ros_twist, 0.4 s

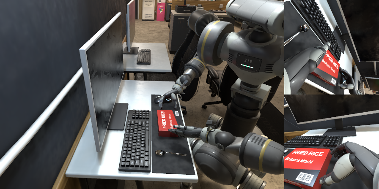R 299 -306 777, 57 53 -63, 68 -73 -1, 65, tips 12 1 105, 18 79 105, 3 80 105, -10 81 102, -23 80 90. L 402 -133 850, -54 -84 11, -64 49 59, 22, tips 46 -87 63, 22 -121 81, 3 -122 93, -16 -112 91, -34 -104 71. Camera 990 206 1380, -58 -62 -52, -73 68 1

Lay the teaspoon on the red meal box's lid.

right_twist: {linear: {x: -0.005, y: -0.013, z: 0.030}, angular: {x: 0.00, y: 0.00, z: 0.00}}
right_gripper: {position: 0.070}
right_thumb: {thumb_x: 0.000, thumb_y: 0.000, thumb_z: 0.000}
right_index: {index_x: 0.000, index_y: 0.000, index_z: 0.000}
right_middle: {middle_x: 0.000, middle_y: 0.000, middle_z: 0.000}
right_ring: {ring_x: 0.000, ring_y: 0.000, ring_z: 0.000}
right_little: {little_x: 0.000, little_y: 0.000, little_z: 0.000}
left_twist: {linear: {x: 0.014, y: 0.014, z: 0.052}, angular: {x: 0.00, y: 0.00, z: 0.00}}
left_gripper: {position: 0.025}
left_thumb: {thumb_x: 0.000, thumb_y: 0.000, thumb_z: 0.000}
left_index: {index_x: 0.000, index_y: 0.000, index_z: 0.000}
left_middle: {middle_x: 0.000, middle_y: -0.004, middle_z: -0.004}
left_ring: {ring_x: 0.001, ring_y: -0.016, ring_z: -0.016}
left_little: {little_x: 0.000, little_y: 0.000, little_z: 0.000}
